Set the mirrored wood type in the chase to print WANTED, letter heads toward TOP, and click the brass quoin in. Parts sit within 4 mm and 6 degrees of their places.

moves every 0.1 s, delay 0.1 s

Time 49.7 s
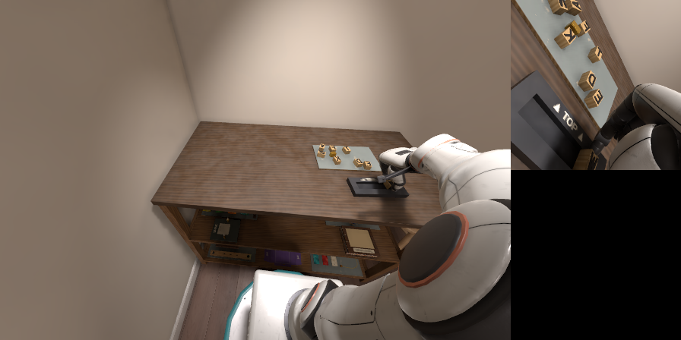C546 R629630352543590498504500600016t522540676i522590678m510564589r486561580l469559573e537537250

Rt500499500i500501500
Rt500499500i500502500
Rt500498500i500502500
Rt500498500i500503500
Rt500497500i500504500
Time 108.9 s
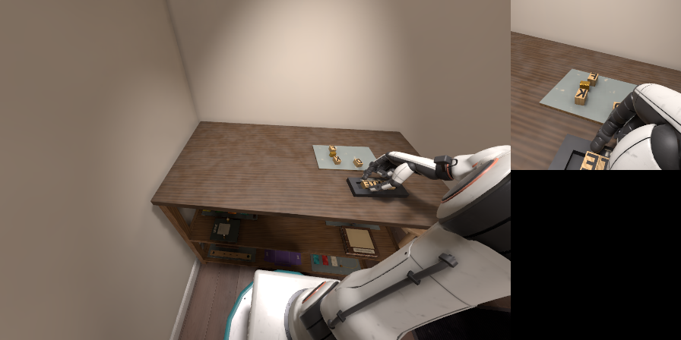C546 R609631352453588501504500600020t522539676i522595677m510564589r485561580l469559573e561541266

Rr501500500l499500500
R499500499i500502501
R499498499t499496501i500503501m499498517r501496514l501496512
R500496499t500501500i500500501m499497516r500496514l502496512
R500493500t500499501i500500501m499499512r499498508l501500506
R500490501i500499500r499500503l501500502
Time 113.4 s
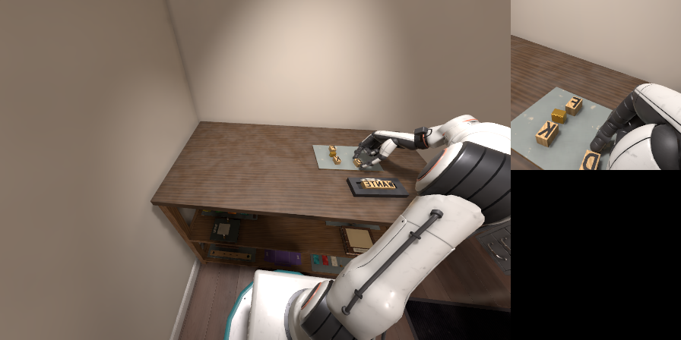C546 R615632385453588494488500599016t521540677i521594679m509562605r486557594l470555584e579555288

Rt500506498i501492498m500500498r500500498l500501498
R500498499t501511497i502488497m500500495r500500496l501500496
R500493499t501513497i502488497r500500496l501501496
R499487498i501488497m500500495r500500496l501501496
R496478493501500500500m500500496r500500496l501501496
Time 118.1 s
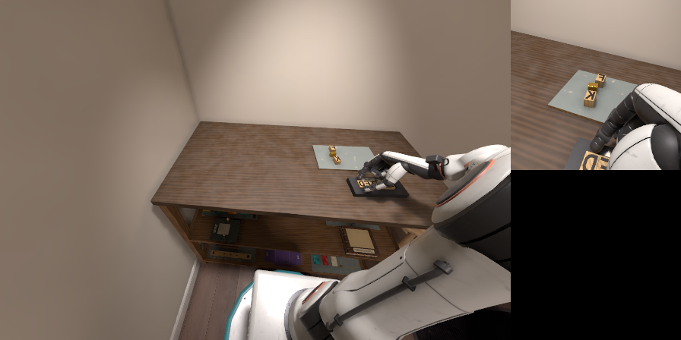C546 R604631352453588501503501600022t522536677i522597678m509562593r486559583l469557575e557540265

Rt499497500i499504500m500499510r500499506l501499506
Rm500498506r500500505l500499505
Rt499500500i499501501m500501505r500499505l500499504
R499500500t500505499i500498500m500501503
R499498500t501510499i501493499m500501498r500500498l501501498
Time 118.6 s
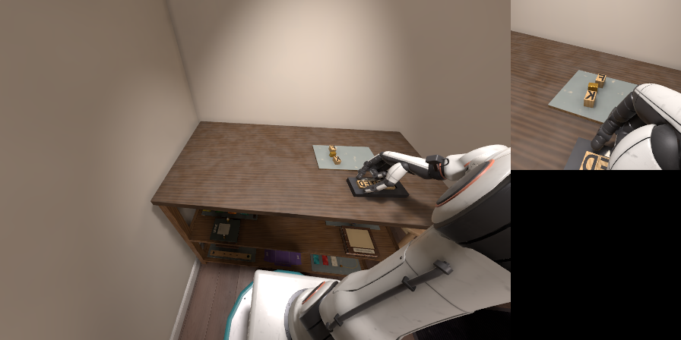C546 R604631352453588501503501600024t521535676i521599678m509561604r486557593l469555584e557540265

R499495500t501513498i501488498m500500495r500500496l501501496
R499490499i501490498r500500496l501501496
R499485502501502500500t499492501i499505501m499500503r500500503l500500503
R497482507501507500500m499500503r500500503l500499503
R495483511500512500500m500500503r500500503
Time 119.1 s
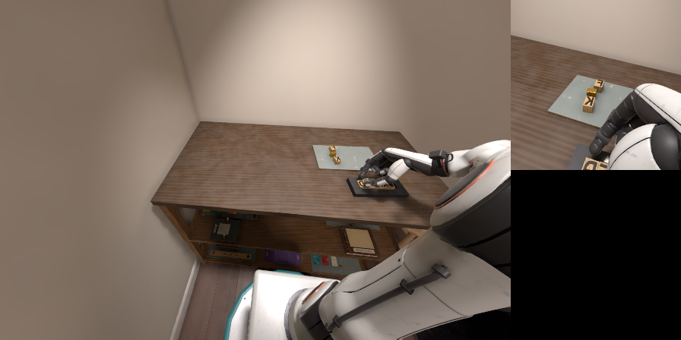C546 R603625354453588504508500600019t521538676i522595678m509561603r486557592l470556583e554539263

R493488514500516500500m500501503r500500502l500500502
R493493516500518500500
R492496518500518499500
R492499518500518499500
R491500517500519499500
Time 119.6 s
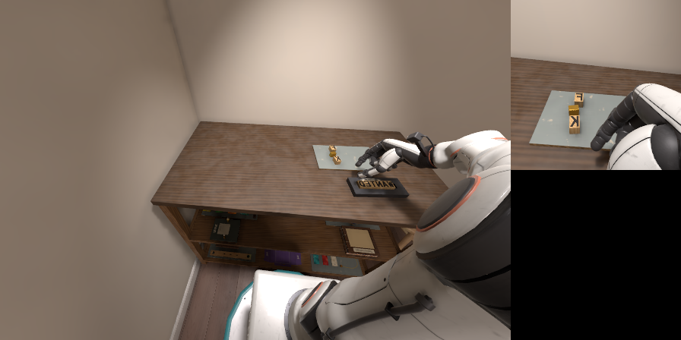C546 R599622365456588519542502591023t521535676i521598678m509562605r486557594l469556585e544538257

R492500517501519499500
R492499517501519498500
R492500517500519498500
R491500517500519499500
R492500516500518499500
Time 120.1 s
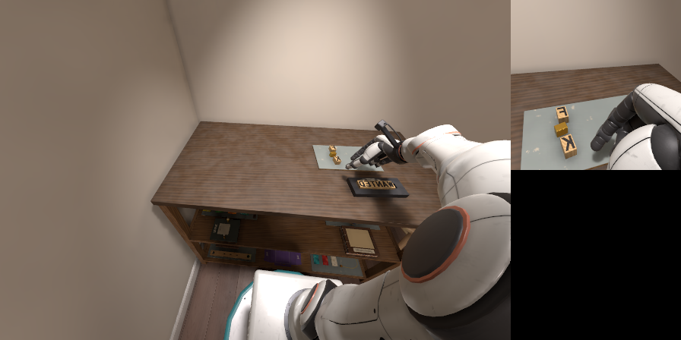C546 R596622374464588532568501573023t521535676i521598678m509562605r486557594l469556585e537537250

R493499515501516499500
R494499514501514499500
R494500512500512499500
R494500512500512499500
R494499512500512499500
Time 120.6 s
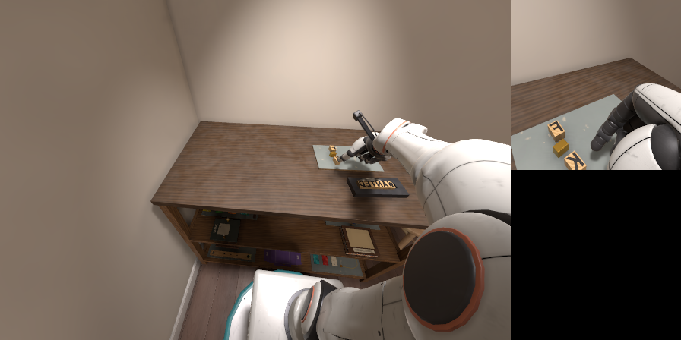C546 R593622382474588540585501553023t521535676i521598678m509562605r486557594l469556585e537537248

R494499512500512499500
R494500513500513500500
R494500514500513500500
R493501516500515500500
R493501517500517499500
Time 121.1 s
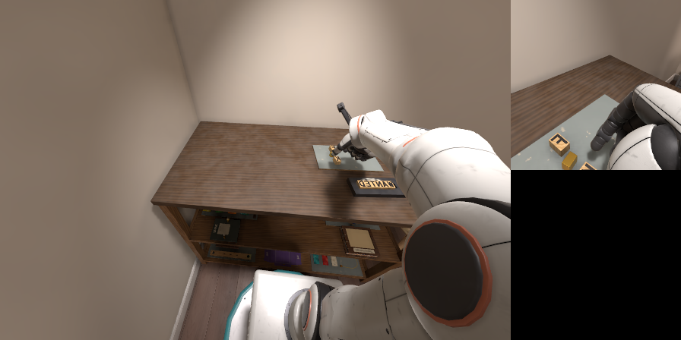C546 R590621390485588545595501530023t521535676i521598678m509562605r486557594l469556585e539537253

R493502517500517499500
R494503515500515499500
R496505511500511500500
R497505506500506500500
R499504502500502500500
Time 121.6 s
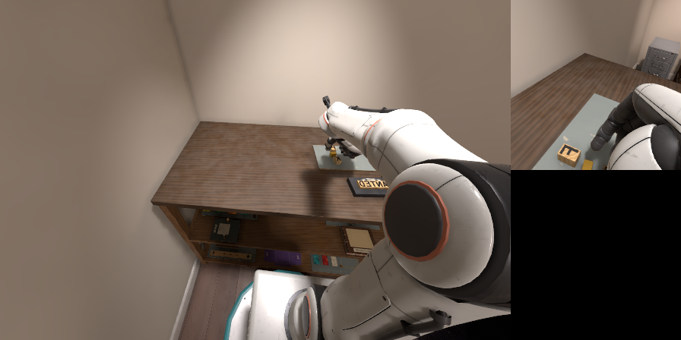C546 R588624397497588547600500507023t521535676i521598678m509562605r486557594l469556585e541538263

hold
hold
hold
R501501500
R503503500500498500500
R506507501500495500500
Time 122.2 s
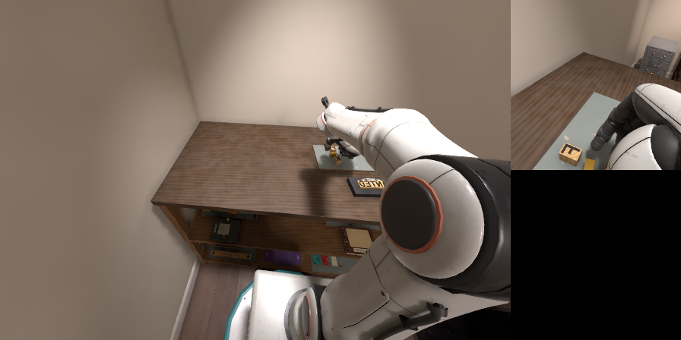C546 R588625398497588547600500507023t521535676i521598678m509562605r486557594l469556585e541538264

R507510501501494500500
R505513500
R502513499
R500510499500500500500
R500507499
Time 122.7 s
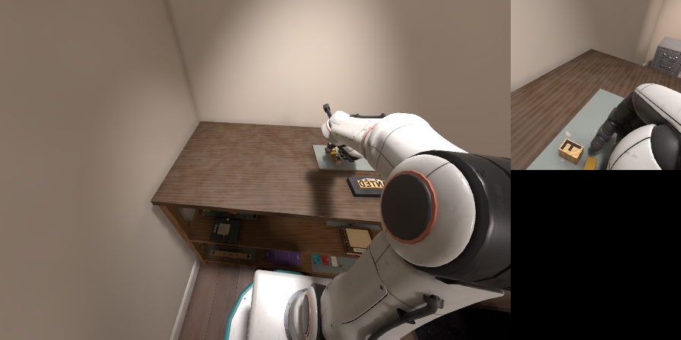C546 R590631398494588547599500513023t521535676i521598678m509562605r486557594l469556585e542538266

hold
hold
hold
Rt500506500i500495500
Rt500511500i500489500
Rt500512500i500488500
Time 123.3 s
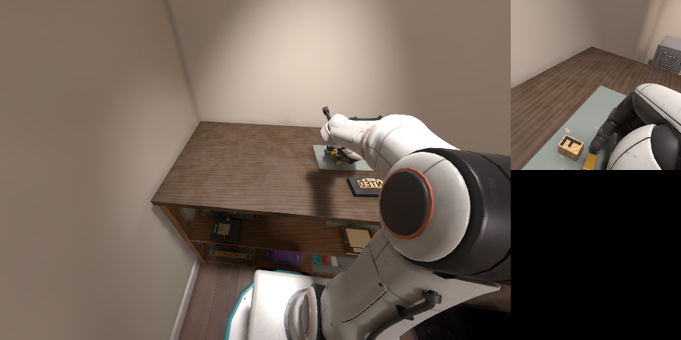C546 R590632398494588547599500514019t521539676i522595678m509562605r486557594l469556585e542538266

Rt500502499i500497499r500500499l501500499
Rt501505498i501495498m500500497r500500497l501500497
Rt501510497i501491497m500499495r500500496l501500496
Rt501512498i501490498m500500495r500500496l501501496
Rm500500495r500500496l501501496
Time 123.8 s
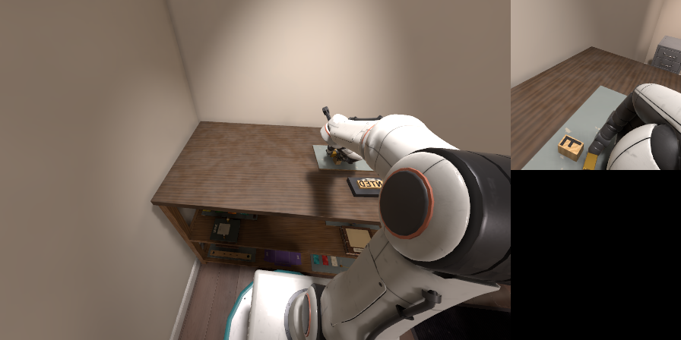C546 R590632398494588547599500513007t521546676i522587677m509562602r486557590l470556582e542538266

R500496499i502490497m500500496r500500496l501501496
R500492499t501511497i502489497m500500496r499501496l500501497
R502484498500498500500m500500496r499501496l500501497
R506475495500495500500m500500496r500501496l500501497
R512473489501491500500m500500496r500501496l500501497
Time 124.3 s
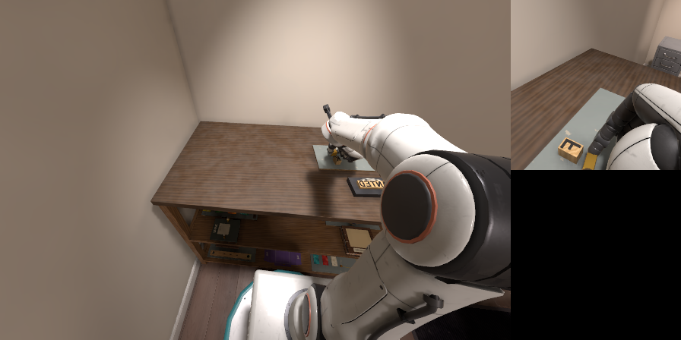C546 R591628398493588547599500515007t521547676i522587678m509563595r486558584l470558576e542538263

R517480482501486499500m500500496l500501497
R519490481502485499500m500501496r499502498
R517495484502487499500
R514498486501489499500
R513499487501490499500r500502499
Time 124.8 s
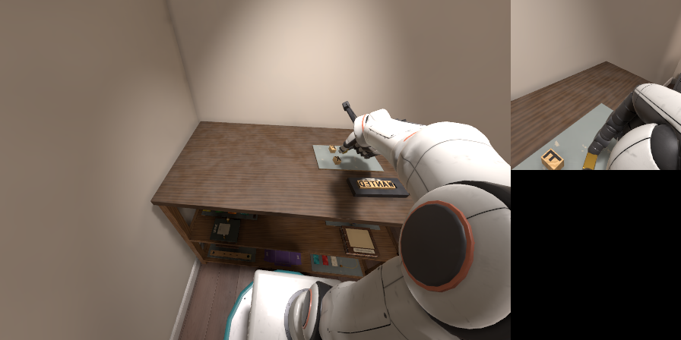C546 R599621390483587546592497538007t521547676i522587678m509564590r486560580l469559573e540537254

R513499488502490500500
R512500488501491500500
R511499489501491499500
R511499489501491499500
R512499489502491500500
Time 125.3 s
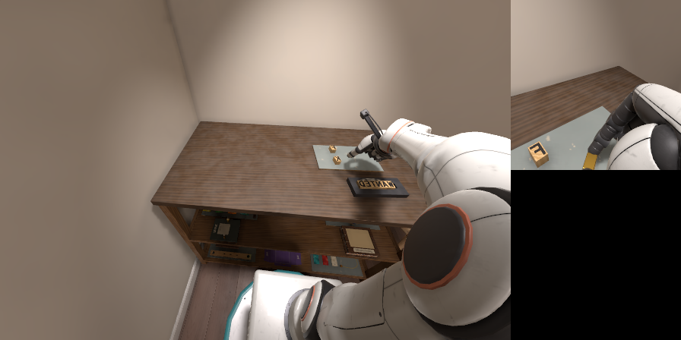C546 R605620384477587544584495554007t521547676i522587678m509564589r486561580l469559572e539537253

R513500488502490500500
R513499488501489500500
R515499486501488500500
R518500483502485500500
R521500481503483500500
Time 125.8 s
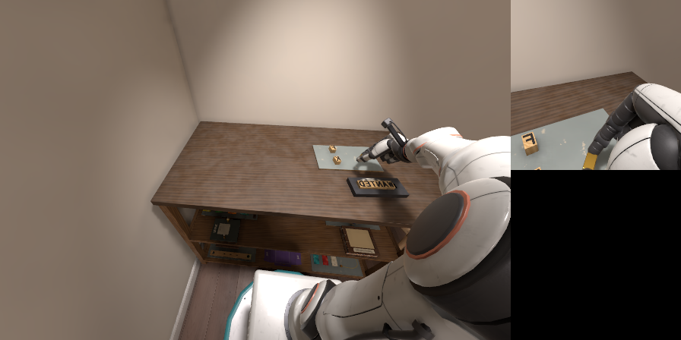C546 R612621376468586540571494570007t521547676i522587678m509564589r486561580l469559572e543538256

R522499480503482500500
R522499480503482500500
R522500480502482501500
R522500480502482501500
R522501479502481501500
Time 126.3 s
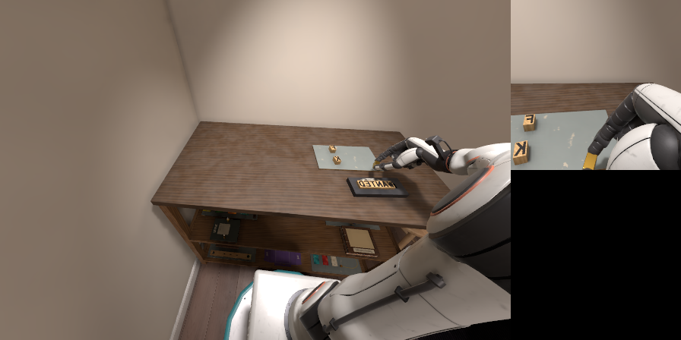C546 R623620365457585532544489589007t521547676i522587678m509564589r486561580l469559572e558540264

R521501480502481502500
R521502480501482502500
R520505481501483502500
R517508484501485502500
R512511488500489502500
